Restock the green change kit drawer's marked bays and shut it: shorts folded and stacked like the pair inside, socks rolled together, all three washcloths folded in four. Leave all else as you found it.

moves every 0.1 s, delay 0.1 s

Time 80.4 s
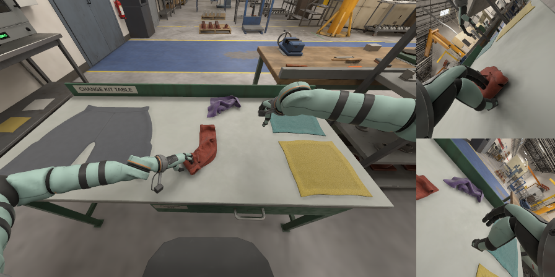C550 R557597356500600509502491600043t512511604i518568605m503568605e612543280 L477633324528594520425534444034t512484604i517437605m503437605e383577274 E500542

hold
Lt501502501
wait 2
Lt501502500
Lt501498500i500503500m500503500
L501501500t500495500i500505500m500505500
Li500505500m500505500
L501501500t500496500i500505500m500505500
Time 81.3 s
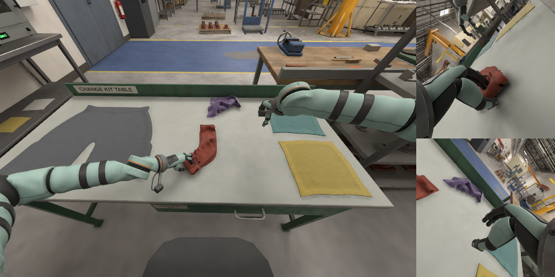C549 R557597357500600509502491600043t512511604i518568605m503568605e612543280 L477633324527594520425534444030t513482605i517439605m503439605e383577275 E500542

L502500501t500496500i500506500m500505500
L502500501t500496500i500506500m500505500
L502501501t500496500i500506500m500505500
L502501501t500496500i500506500m500505500
L503500501t500496500i500506500m500506500
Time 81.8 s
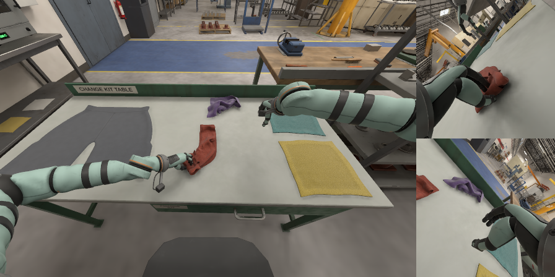C550 R557597356500600509502491600043t512511604i518568605m503568605e612543280 L478633325527594520425534444015t513475604i517447606m503447605e384577275 E500542

L503501500t500496500i500507500m500506500
L502501500t500495500i500508499m500506499
L501501501t500495500i500508499m500506500
L502502501t500494500i500509498m500507499
L502503501t500498499i500504499m500507499
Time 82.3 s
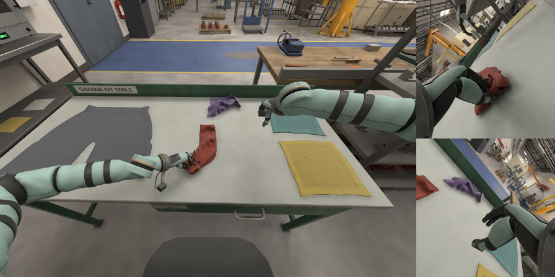C549 R557597357500600509502491600043t512511604i518568605m503568605e612543280 L479633325528594520425534444006t513472605i518453607m503453606e385578276 E500542

Lt501489497i499508497m500505498
L501504500t502473489i498518492m501509495
Lt505461479i497526486m501514492
Lt506458475i497528483m501515491
hold
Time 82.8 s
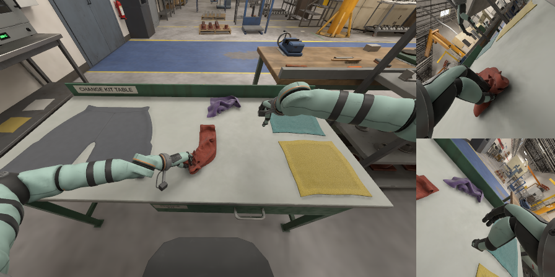C549 R557597357500600509502491600043t512511604i518568605m503568605e612543281 L480633326528594521425535444001t513471605i518457606m504456605e385578277 E500542

Lm500514492
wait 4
L498503498
L496503495499500501500
L494503492498499502500
L491502488498499503500e495493498
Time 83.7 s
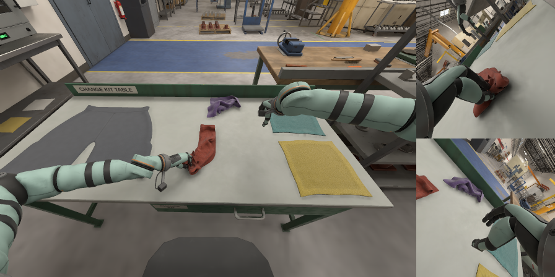C549 R557597357500600509502491600043t512511604i518568605m503568605e612543280 L479633325527594520425534444001t513470605i518457606m503456605e385578276 E500542

L488501484497499504500
L487501483496499504500
L488500483496499504500
L488499484496499504500
L490498486496500504500
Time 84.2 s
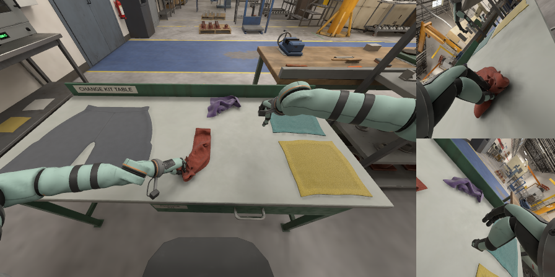C550 R557597356500600509502491600043t512511604i518568605m503568605e612543280 L473633317521597516424526441001t513470605i518457606m503457605e381573273 E500542

L492496489496500505500
L494495492497499505500
L497495494496499505500
L500494497494499507500
L502492500492499509500
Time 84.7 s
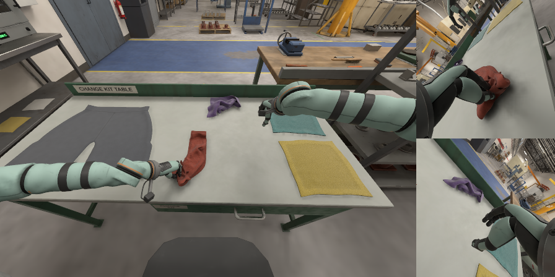C550 R557597356500600509502491600043t512511604i518568605m503568605e613543280 L469631312511599509423514438000t513470605i518457606m503459604e379567274 E500542

L503490502490499511500
L503489502490499512500
L503489502490499512500i496528483
L504489502490499512500
L504490503490499512500
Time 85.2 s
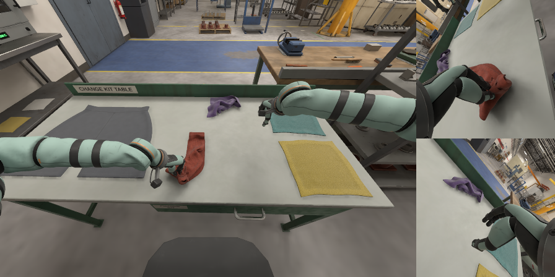C550 R557597356500600509502491600043t512511604i518568605m503568605e612543280 L470626313490599491424487436000t513470605i518457606m503460604e387557285 E500542

L504492503490499511500
L504493503489498511500
L505492504489498511500
L506493504490498511500
L506493505490498511500
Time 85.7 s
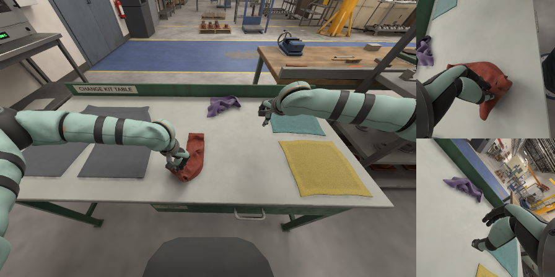C550 R557597356500600509502491600043t512511604i518568605m503568605e612543280 L472622315469591472432458440000t513470605i518457606m503460604e400549296 E500542

L506494505489498511500t506459475
L506495505490498511500
L506497506490499511500
L507497507490498511500
L508499507492497509500
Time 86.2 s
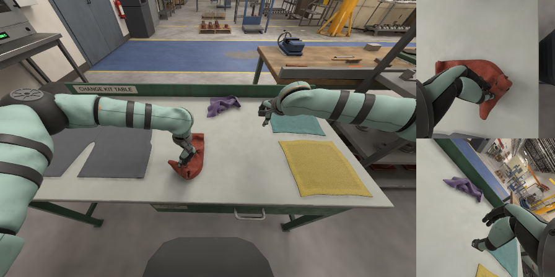C550 R557597356500600509502491600043t512511604i518568605m503568605e612543280 L475620318452575453446433449000t513470605i518457606m503460604e416544303 E500542

L508501508494497507500
L508504509494497506500
L510506510495497505500
L510508510495496504500
L510508511496496504500
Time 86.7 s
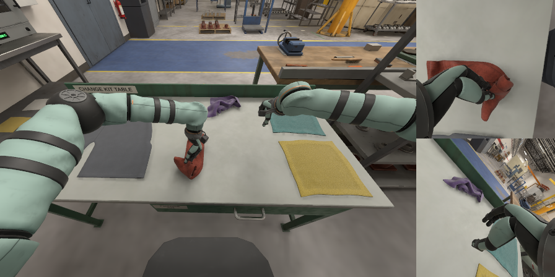C550 R557597356500600509502491600043t512511604i518568605m503568605e612543280 L480622323447561442458421455000t513469605i518457606m503460604e432547306 E500542

L510507510498497503500
L509506509499497501500
L508506509500497500500
L508505509501498500500
L507504507501498500500
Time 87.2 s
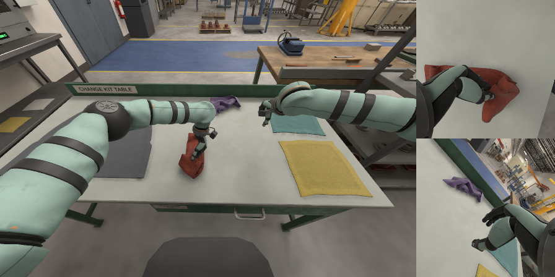C550 R557597356500600509502491600043t512511604i518568605m503568605e612543280 L486626329449557436464418456000t513469605i518457606m503460604e443553307 E500542

L505503505
L503502503500499499500
L501501501
L500499500
hold
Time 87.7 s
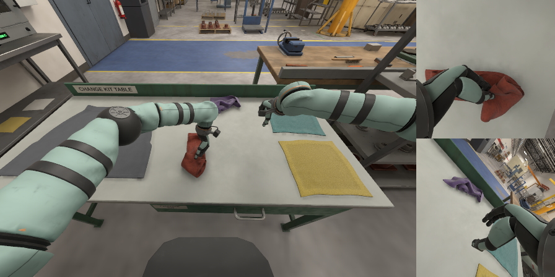C550 R557597356500600509502491600043t512511604i518568605m503568605e612543280 L489628331451557435465418455000t513469605i518457606m503460604e449557306 E500542

hold
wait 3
L499499499506499497500t505463479i496524486m501508495
L499499499511499493500t502482491i499506496m500496499
L499499499512500491500t500505499i499488500m500487501
L499500500512500491500t500515500i500482501m500483501
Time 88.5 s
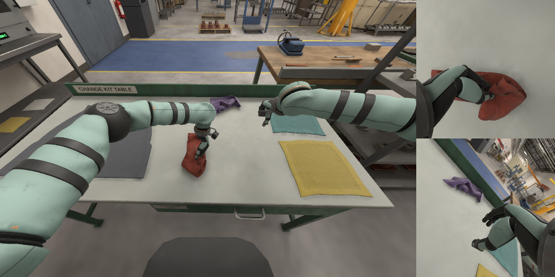C550 R557597356500600509502491600043t512511604i518568605m503568605e612543280 L489629332455567441460426446000t512468604i519455606m503457604e443554306 E500542

L500500500512500491500t500519500i499480499m501481501
L500499500512500491500t500514501i499487499m501486501
L500499500512500491500t500505500i499496499m501493500
L500500500512500490500m500499500e481496497
L500500500512500490500i500501500
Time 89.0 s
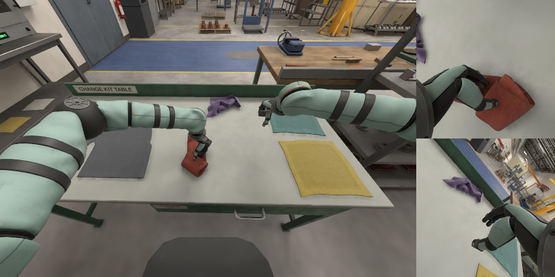C550 R557597356500600509502491600043t512511604i518568605m503568605e612543280 L490630333469586459448449432036t512485604i517436605m504437605e430552306 E500542

L499499500512500491500
L499500499512500491500
L500500499512500491500
L500498500512500491500
L500497500512500492500
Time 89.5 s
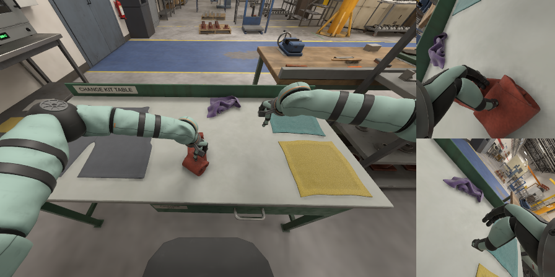C550 R557597356500600509502491600043t512511604i518568605m503568605e612543280 L491631334485597480441476423035t513485604i517437605m504437605e420551304 E500542

L499495499509499494500
L499493498505498496500t500499500
L499487499506496496500
L499482498508494495500
L498481497509493495500
